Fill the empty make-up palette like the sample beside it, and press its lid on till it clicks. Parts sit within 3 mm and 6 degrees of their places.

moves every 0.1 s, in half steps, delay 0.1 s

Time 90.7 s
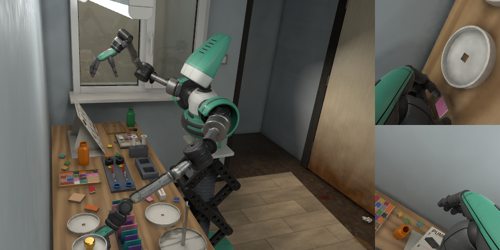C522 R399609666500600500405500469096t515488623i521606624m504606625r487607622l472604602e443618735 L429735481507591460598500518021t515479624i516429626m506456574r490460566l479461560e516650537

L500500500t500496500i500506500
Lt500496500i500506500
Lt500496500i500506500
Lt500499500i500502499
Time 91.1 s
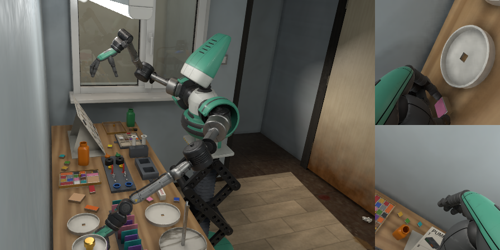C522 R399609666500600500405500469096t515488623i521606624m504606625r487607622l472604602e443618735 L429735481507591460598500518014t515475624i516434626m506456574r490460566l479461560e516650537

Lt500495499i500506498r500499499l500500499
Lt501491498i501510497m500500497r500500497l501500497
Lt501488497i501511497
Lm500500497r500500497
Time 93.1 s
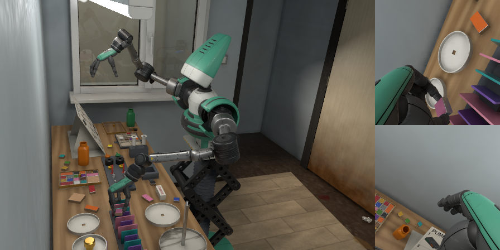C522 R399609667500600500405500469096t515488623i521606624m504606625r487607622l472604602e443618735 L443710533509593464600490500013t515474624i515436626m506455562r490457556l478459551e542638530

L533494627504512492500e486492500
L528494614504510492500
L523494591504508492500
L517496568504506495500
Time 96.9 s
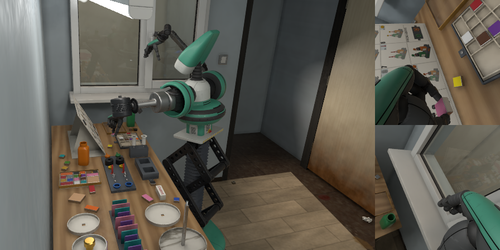C522 R451610823500600500419500558096t515488623i521606624m504606625r487607622l472604602e535618829 L402709722480594471550484415013t516474624i515436626m506455562r490457556l478458551e421637635

Lt500488497 B511491464
B506496480
hold
hold
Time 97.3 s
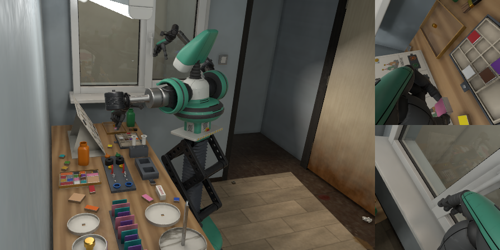C522 R460610835500600500424500565096t515488623i521606624m504606625r487607622l472604602e542618831 L402708738477594473542484411013t515474624i515436626m506455562r490457556l478458551e415637646

hold
hold
hold
L507508514
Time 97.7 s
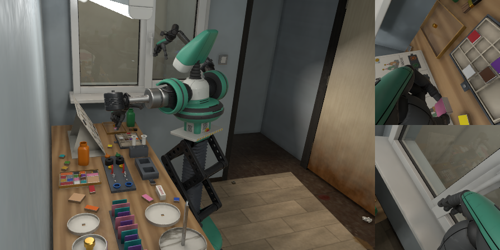C522 R460609833500600501424500565096t515488623i521606624m504606625r487607622l472604602e542617831 L402709737478594473542485411013t515474624i515436626m506455562r490457556l478458551e415637646

L516518528
L528532549499504498500
L536542565497508495500
L542550573496512493500
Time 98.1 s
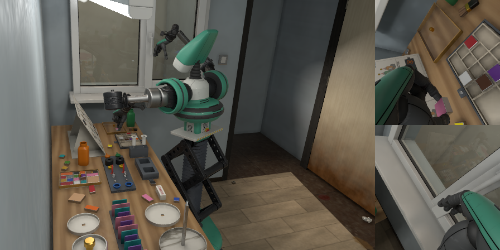C522 R460609833500600501424500565096t515488623i521606624m504606625r487607622l472604602e542617831 L406713744478594473540484410013t515474624i515436626m506455562r490457556l478458551e411639656

L541550571495512496500e481518590
L532546555496510498500e489516573
L522536536498506497500
L511528517
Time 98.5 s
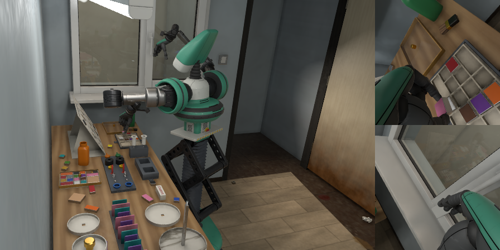C522 R460609834500600500424500565096t515488623i521606624m504606625r487607622l472604602e542617831 L413723756479593471533479408013t515474624i515436626m506455562r490457556l478458551e409643671

L506518508
hold
hold
hold
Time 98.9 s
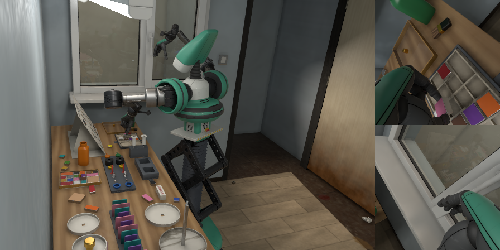C522 R460609834500600501424500565096t515488623i521606624m504606625r487607622l472604602e542617831 L414726758480594471533479408013t515474624i515436626m506455562r490457556l478458551e409644673

hold
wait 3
L501510497
L501522494
L501524494
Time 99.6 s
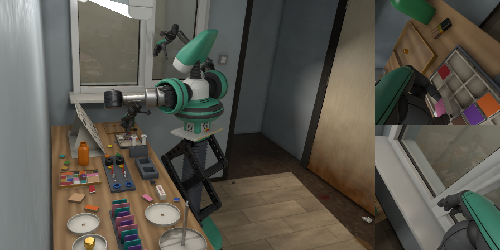C522 R460609834500600500424500565096t515488623i521606624m504606625r487607622l472604602e542617831 L414727758480594471533479408013t515474624i515436626m506455562r490457556l478458551e409645673

L501514497
L500506500
L500504500
L497502502
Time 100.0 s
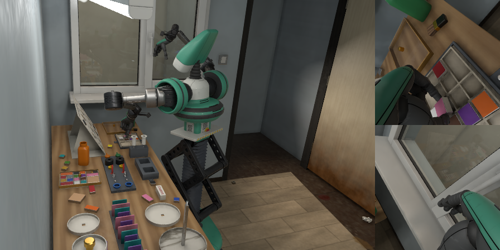C522 R460609834500600501424500565096t515488623i521606624m504606625r487607622l472604602e542617831 L414730757480594471533479408013t515474624i515436626m506455562r490457556l478458551e409646673

L493500504
L495500503
hold
hold
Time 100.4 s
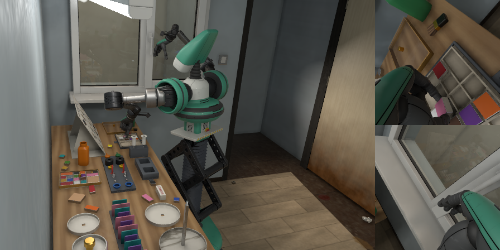C522 R460609834500600501424500565096t515488623i521606624m504606625r487607622l472604602e542617831 L414730758480594471533479408013t515474624i516436626m506455562r490457556l478458551e409646674

L500500500
hold
hold
L502502499t501494499i501505499
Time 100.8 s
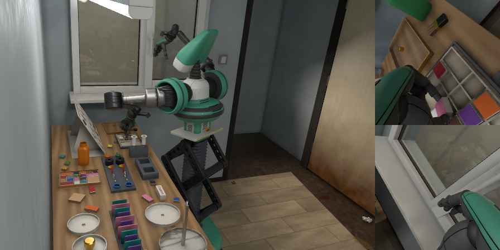C522 R460609834500600501424500565096t515488623i521606624m504606625r487607622l472604602e542617831 L414730758480594471533479408013t515474624i516436626m506455562r490457556l478458551e409646674

Lt501500500i500501500
L500502500t500501500i500499500
Lt500502500i500499500
L500498500t500502500i500498500
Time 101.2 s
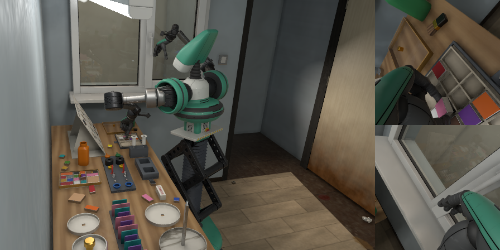C522 R460609834500600501424500565096t515488623i521606624m504606625r487607622l472604602e542617831 L414731758480594471533479408016t515476624i516435626m506455562r490457556l478458551e409647674

L500492500t500502500i500497500
L499478498t500508500i500490500m500501504r500502504l501501503
L499458498t500509500i500488500m500501506r500501504l500501503
L497428499502500499500t500506500m500500506r500502507l501502506e497464481
